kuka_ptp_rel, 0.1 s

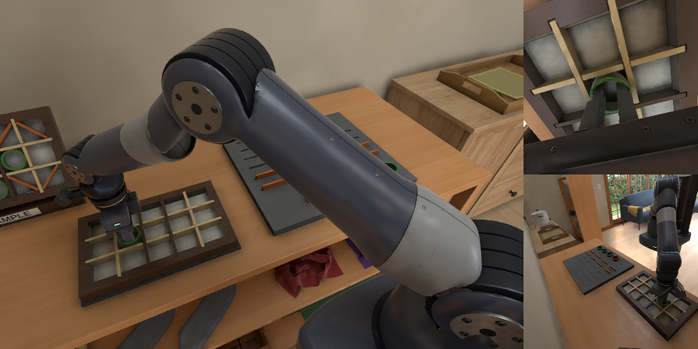R joints -43 66 54 0 60 -47, 500 406 36, 0 0 -100, 100 0 0, 18. Torso joints 523. Base. Camera 6 302 605, 67 -30 -68, -41 -91 0

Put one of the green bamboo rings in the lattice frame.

PTP_REL {A1 -0.01, A2 0.23, A3 0.08, A4 0.00, A5 -0.31, A6 0.01}
GRIP(25.0)
